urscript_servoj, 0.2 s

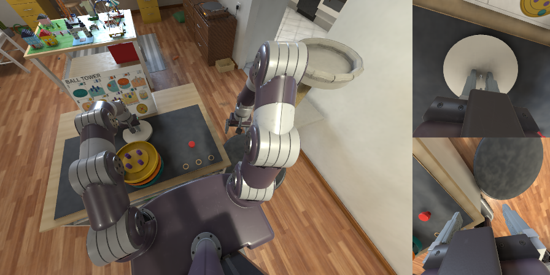R joints 24 14 28 114 0 23 0, 345 -316 922, 0 0 -100, -41 -91 0, 94. L joints 2 64 15 53 0 41 2, 617 209 822, 12 0 -99, 7 -100 1, 24. Torso joints 711. Base. Camera 6 -24 1570, 47 -17 -86, -34 -94 0
servoj([0.4226, 0.2480, 0.4952, 1.9956, 0.0003, 0.4015, -0.0041]) # right
rq_move(0) # right
servoj([0.0377, 1.1165, 0.2563, 0.9333, 0.0043, 0.7177, 0.0268]) # left
rq_move(190) # left
set_torso([0.711])
set_base([0.000, 0.000, 0.0000])

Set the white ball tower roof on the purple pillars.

servoj([0.0379, 1.1229, 0.2575, 0.9296, 0.0044, 0.7126, 0.0264]) # left
